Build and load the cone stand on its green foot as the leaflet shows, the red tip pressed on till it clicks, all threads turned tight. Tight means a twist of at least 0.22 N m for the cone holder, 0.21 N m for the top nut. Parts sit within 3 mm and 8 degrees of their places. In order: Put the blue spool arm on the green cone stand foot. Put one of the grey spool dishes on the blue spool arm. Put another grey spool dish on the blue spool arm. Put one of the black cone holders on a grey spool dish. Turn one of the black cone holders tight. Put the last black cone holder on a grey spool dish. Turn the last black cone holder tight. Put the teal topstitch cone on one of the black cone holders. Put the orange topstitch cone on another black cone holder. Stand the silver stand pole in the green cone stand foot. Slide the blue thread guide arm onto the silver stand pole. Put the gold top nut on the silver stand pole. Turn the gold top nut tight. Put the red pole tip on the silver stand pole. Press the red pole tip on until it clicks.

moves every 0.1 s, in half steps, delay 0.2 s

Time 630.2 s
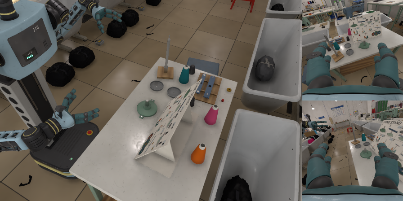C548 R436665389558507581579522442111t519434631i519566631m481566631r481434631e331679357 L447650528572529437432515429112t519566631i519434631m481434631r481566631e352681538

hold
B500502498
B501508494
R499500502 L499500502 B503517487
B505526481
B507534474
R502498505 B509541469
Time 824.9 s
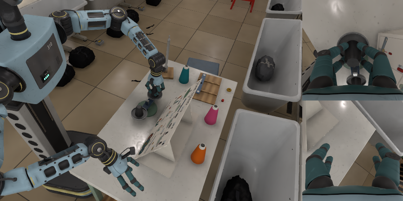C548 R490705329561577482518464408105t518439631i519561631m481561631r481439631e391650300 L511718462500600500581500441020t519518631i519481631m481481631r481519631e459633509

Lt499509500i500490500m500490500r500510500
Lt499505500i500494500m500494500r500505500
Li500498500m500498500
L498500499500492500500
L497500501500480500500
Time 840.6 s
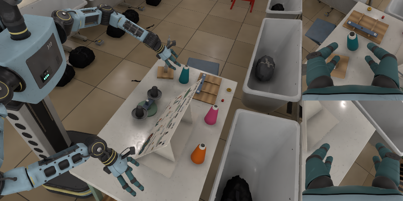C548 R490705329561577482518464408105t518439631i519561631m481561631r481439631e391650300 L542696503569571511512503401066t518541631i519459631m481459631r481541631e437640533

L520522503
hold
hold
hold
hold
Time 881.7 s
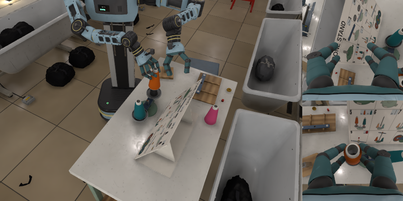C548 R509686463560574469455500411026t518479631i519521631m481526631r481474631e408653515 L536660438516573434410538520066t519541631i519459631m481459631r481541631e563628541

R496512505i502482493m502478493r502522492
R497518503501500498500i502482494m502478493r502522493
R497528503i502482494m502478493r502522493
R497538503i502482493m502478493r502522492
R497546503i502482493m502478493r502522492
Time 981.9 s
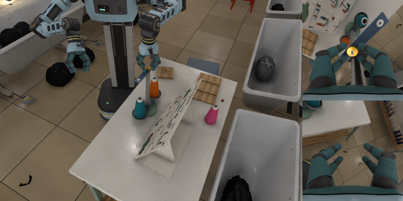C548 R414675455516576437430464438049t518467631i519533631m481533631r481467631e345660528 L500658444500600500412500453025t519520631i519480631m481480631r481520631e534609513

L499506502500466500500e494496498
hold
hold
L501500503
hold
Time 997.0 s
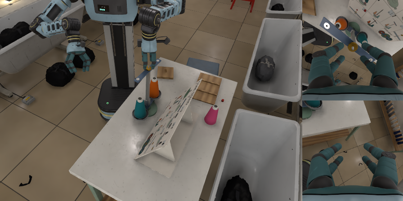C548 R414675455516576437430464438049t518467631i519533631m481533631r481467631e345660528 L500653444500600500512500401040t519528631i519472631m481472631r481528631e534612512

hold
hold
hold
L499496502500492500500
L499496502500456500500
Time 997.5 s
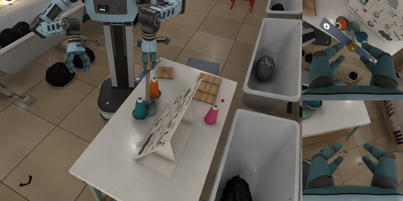C548 R414675455516576437430464438049t518467631i519533631m481533631r481467631e345660528 L500653444500600500512500401040t519528631i519472631m481472631r481528631e534612512

L499496504500416500500
L501498504500384500500
L501500504500370500500e496494499
L501500503500366500500
L499500502500372500500
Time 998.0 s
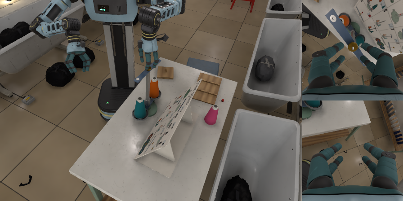C548 R414675455516576437430464438049t518467631i519533631m481533631r481467631e345660528 L500652444500600500556500417040t519528631i519472631m481472631r481528631e534612512

L499504497496400501500
L498508493491432501500
L500514487487452502500
L501518485482460502500
L501520485482464502500
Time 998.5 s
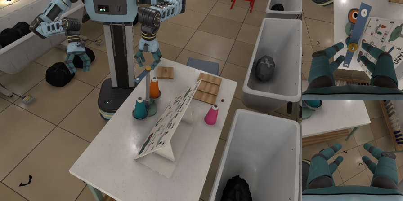C548 R414675455516576437430464438049t518467631i519533631m481533631r481467631e345660528 L500654442500600496598499481040t519528631i519472631m481472631r481528631e534612512

L500522487484468503500
L501520492489478502500
L501518496
hold
hold
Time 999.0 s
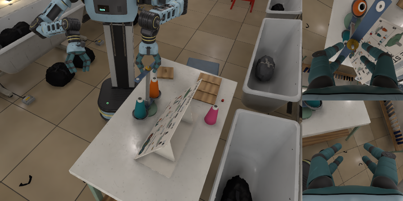C548 R414675455516576437430464438049t518467631i519533631m481533631r481467631e345660528 L501658439501599486600500502040t519528631i519472631m481472631r481528631e537614514

hold
hold
Lt500495500i500506500m500505500r500495500
hold
Lt500495500m500505500
Lt500495500i500506500m500505500r500496500
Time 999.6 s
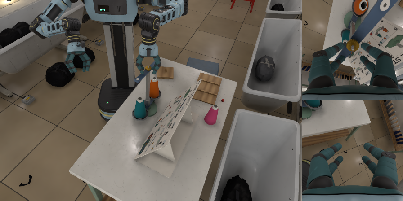C548 R414675455516576437430464438049t518467631i519533631m481533631r481467631e345660528 L501659439500599486600500502031t519524631i519477631m481476631r481524631e538614514

Lt500495500i500506500m500505500r500496500
Lt500499500i500501500m500505500r500496500
Lm500505500r500496500
Lm500505500r500496500
Lm500505500r500496500
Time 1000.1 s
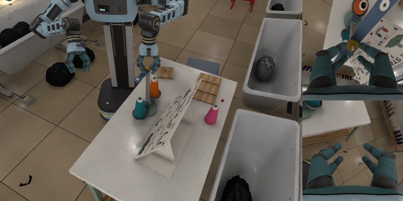C548 R414675455516576437430464438049t518467631i519533631m481533631r481467631e345660528 L501659439500599486600500502027t519522631i519478632m481482631r481519631e538614514

Lm500505500r500496500
Lm500505500r500496500
Lm500505500r500496500
Lm500505500r500496500
Lm500505500r500496500
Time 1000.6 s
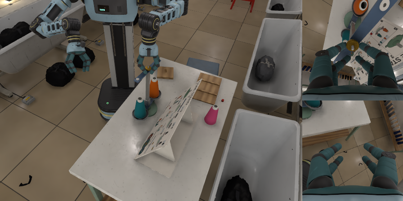C548 R414675455516576437430464438049t518467631i519533631m481533631r481467631e345660528 L501659439500599486600500502028t519522631i519478632m481489631r481513631e537614514

Lm500505500r500496500
Lr500496500
Lr500496500
Lr500495500
Lt500494498i500509497m500507497r500493497
Lt500483493i500526489m500523486r500478487
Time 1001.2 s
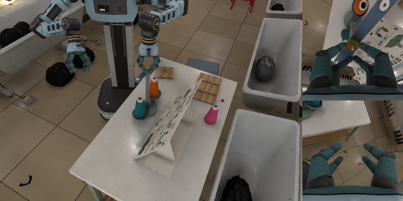C548 R414675455516576437430464438049t518467631i519533631m481533631r481467631e345660528 L501659439500599486600500502028t519522631i519478632m481494631r481508631e537614514

Lt500474488i500538479m500535474r500467475
Lt500472486i500542474m500538468r500464470
Lm500537469
L499498504r500465471
L499498504500506500500e496494499
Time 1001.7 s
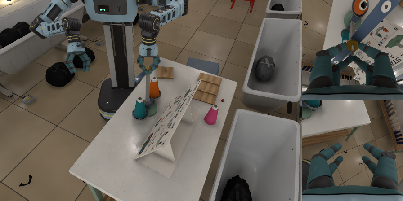C548 R414675455516576437430464438049t518467631i519533631m481533631r481467631e345660528 L501659439500599486600500502022t519519630i519481631m481496630r481505630e538614514

L497498503500518500500
L495498502500530500500
L494498504500536500500
L494498504500538500500
L494498504500538500500
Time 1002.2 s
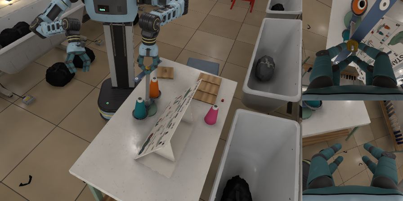C548 R414675455516576437430464438049t518467631i519533631m481533631r481467631e345660528 L500659439498599486599500486022t519519630i519480631m481496630r481505630e538614514

L494498504500532500500
L497498503500520500500t500478490i500537478m500535473r500467475
L501500504i500537476m500536471r500466473
Lt501479490i500538475m500537469r500465472
hold
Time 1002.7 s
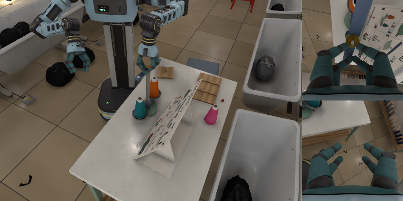C548 R413675455516576437430464438049t518467631i519533631m481533631r481467631e345660528 L499659439495599487595501469014t518515629i519484630m481496631r481505630e538614514

hold
Lt500489495i500521490m500521487r500480488
Lt499500500i500499500m500499500r500501500
Lt500502500i500498500m500498500r500502500
Lt500504500i500496500m500496500r500504500
Lt501511501i500490500m500485500r500515500
Lt501516501i500486500m500479500r500519500
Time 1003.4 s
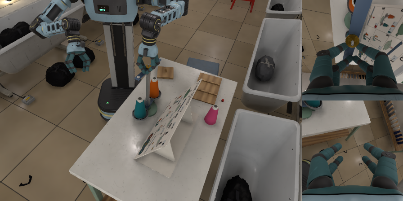C548 R414675455516576437430464438049t518467631i519533631m481533631r481467631e345660528 L499659439495599487595500469021t518518629i519481630m481493631r481508630e538614514

Lt501512501i500489500m500481500
L499498502t500502501i500498500m500489500r500509500
Lt500497501
hold
hold
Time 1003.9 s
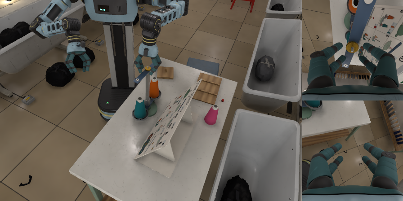C548 R414675455516576437430464438049t518467631i519533631m481533631r481467631e345660528 L499659440495599487595500469044t519530630i519470631m481473631r481527631e538615514

hold
hold
hold
hold
hold
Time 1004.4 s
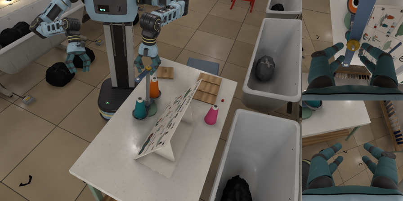C548 R414675455516576437430464438049t518467631i519533631m481533631r481467631e345660528 L499659439495599487595500469040t519528631i519472631m481472631r481527631e538614514

hold
hold
hold
hold
hold
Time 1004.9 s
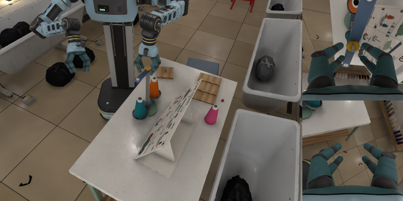C548 R414675455516576437430464438049t518467631i519533631m481533631r481467631e345660528 L499659439495599487595500469040t519528631i519472631m481472631r481527631e538614514

hold
hold
hold
Lt500495500i500504500m500505500r500496500
hold
Lt500495500i500504500m500505500r500496500
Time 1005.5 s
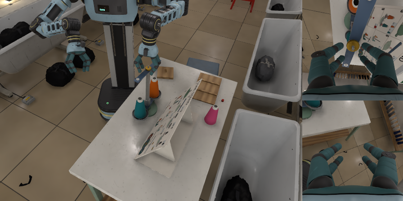C548 R414675455516576437430464438049t518467631i519533631m481533631r481467631e345660528 L499659439495599487595500469036t519525631i519473631m481474631r481526631e538614514

Lt500496500i500504500m500505500r500496500
Lt500496500i500504500m500505500r500496500
Lt500496500i500504500m500505500r500496500
Lt500501500i500501500m500505500r500496500
Lt500501500i500499500m500505500r500496500
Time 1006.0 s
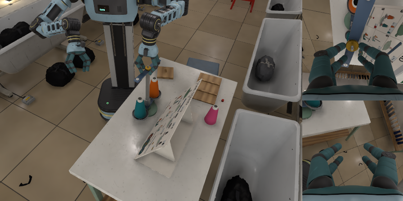C548 R414675455516576437430464438049t518467631i519533631m481533631r481467631e345660528 L499659439495599487595500469027t519520631i519477631m481481631r481521631e538614514

Lm500505500r500496500
Lm500505500r500496500
Lm500505500r500496500
Lm500505500r500496500
Lm500505500r500496500
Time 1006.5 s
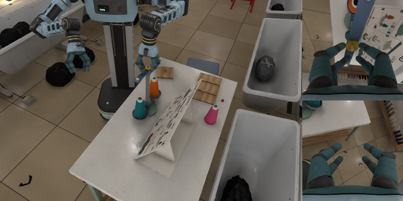C548 R414675455516576437430464438049t518467631i519533631m481533631r481467631e345660528 L499659439495599487595500469029t519522631i519477631m481488631r481514631e538614514

Lm500505500r500496500
Lm500505500r500496501
Lm500504500r500496501
Lr500496500
Lm500501500
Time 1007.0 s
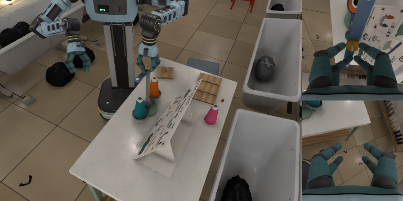C548 R414675455516576437430464438049t518467631i519533631m481533631r481467631e345660528 L499659439495599487595500469029t519522631i519477631m481494632r481509632e538614514

Lt500489496i500517495m500517491r500484492
Lt500495500i500504500m500502499r500496499
Lt500497499i500505499m500507497r500493497
Lt500486495i500522492m500522487r500478488
Lt500476488i500537480m500535473r500465474
Lt500473486i500541475m500538467r500462469
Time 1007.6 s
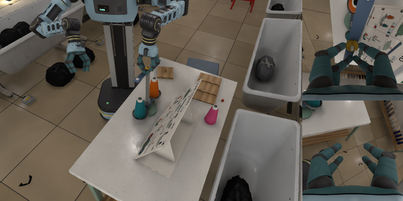C548 R414675455516576437430464438049t518467631i519533631m481533631r481467631e345660528 L499659439495599487595500469024t519519630i519479631m481496631r481507631e538614514

Lm500538468r500462469
hold
hold
L499498504500512500500
L496498505500522500500
L497498503501522498500
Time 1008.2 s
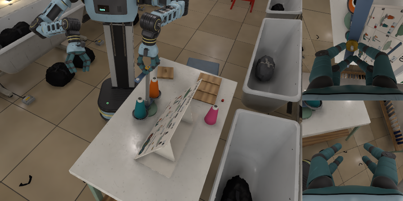C548 R414675455516576437430464438049t518467631i519533631m481533631r481467631e345660528 L499659439495599487595500468022t519518630i519479631m481497631r481506631e538615514

hold
hold
L499498504
hold
hold
hold
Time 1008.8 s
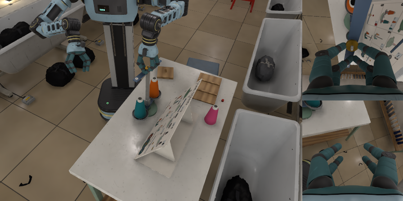C548 R414675455516576437430464438049t518467631i519533631m481533631r481467631e345660528 L499659440494599488591500459022t519518630i519479631m481497631r481506631e538615514

L499498504500508500500
L497498503500514500500
L497498503498514499500
hold
hold
L499498504500502500500
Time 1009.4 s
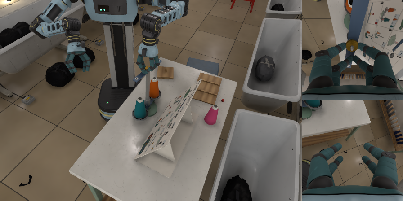C548 R414675455516576437430464438049t518467631i519533631m481533631r481467631e345660528 L499659440494599488589500454022t519518630i519479631m481497631r481506631e538615514

hold
hold
L499498504500508500500
L496498505500514500500
L496498505500514500500t499475488i500541474
hold
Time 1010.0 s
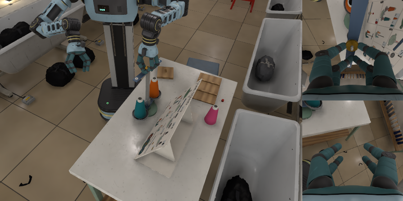C548 R414675455516576437430464438049t518467631i519533631m481533631r481467631e345660528 L498659440493599488587500451022t519518630i519479631m481497631r481506631e538615514

L499498504
hold
hold
L499498504500508500500
L497498503500512500500
hold
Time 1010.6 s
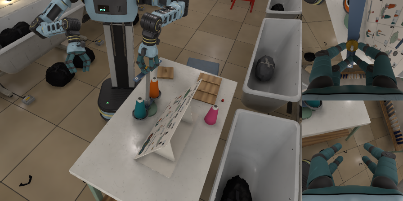C548 R414675455516576437430464438049t518467631i519533631m481533631r481467631e345660528 L498659440492599488585500448022t519518630i519480631m481497631r481506631e538615514

hold
hold
hold
L501498503498488499500e498492499
L501498503498474499500
L504498501500464500500
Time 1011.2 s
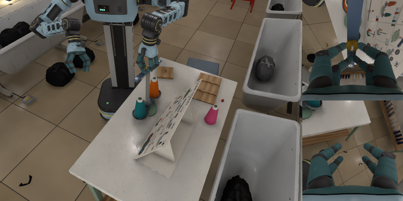C548 R414675455516576437430464438049t518467631i519533631m481533631r481467631e345660528 L498659440492599489583501444022t519518630i519480631m481497631r481506631e538615514

L504498501500462500500
L504498501500472500500
hold
hold
hold
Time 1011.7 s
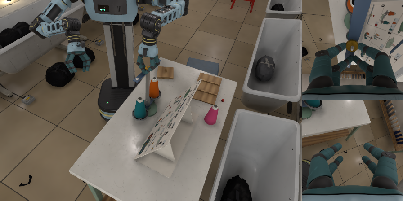C548 R414675455516576437430464438049t518467631i519533631m481533631r481467631e345660528 L499659440495599487593500465022t518518630i519480631m481497631r481506631e538614514

hold
L499498502501496498500
L501498503501490498500
hold
L501498503500494500500
hold
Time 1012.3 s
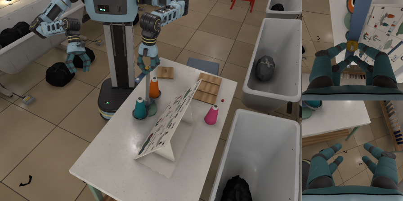C548 R414675455516576437430464438049t518467631i519533631m481533631r481467631e345660528 L499659440496599487595500469022t518518630i519480631m481497631r481506631e538614514

hold
Lt500487495i501523490m500522487r500478487
Lt501500500i500501500m500499500r500499500
Lt500502500i500498500m500498500r500502500
Lt500503500i500496500m500496500r500504500
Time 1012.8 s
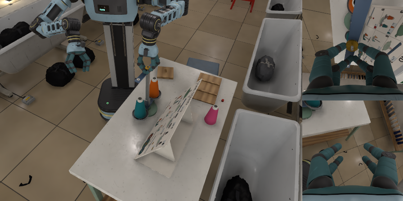C548 R414675455516576437430464438049t518467631i519533631m481533631r481467631e345660528 L499659440496599487595500470024t518519630i519479631m481496631r481507631e538614514

L499498502t500510500i500490500m500486500r500515500
Lt500513501i500489500m500480500r500518500
Lt500507501i500495500
Lt500498501i500502500
L499486504t500496500
